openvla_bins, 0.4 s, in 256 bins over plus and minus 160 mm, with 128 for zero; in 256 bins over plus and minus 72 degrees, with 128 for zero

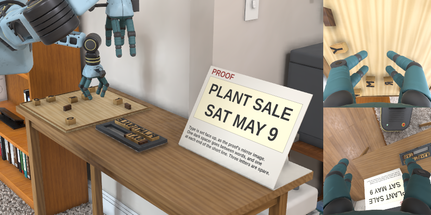R -111 -164 1362, 0 94 34, -30 -33 90, 112, tips 19 -66 131, 19 66 131, -19 66 131, -19 -66 131. L -280 -56 2106, -1 92 39, -82 21 -53, 38, tips 19 27 131, 19 -27 131, -19 -27 131, -19 27 131. Base. Camera 736, 0 -94 -34

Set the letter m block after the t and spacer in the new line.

128 128 128 128 128 128 255 128 128 128 128 128 128 128 128 128 128 128 128 94 113 200 128 130 130 86 128 128 128 128 128 128 128 128 128 128 128 128 128 128 128
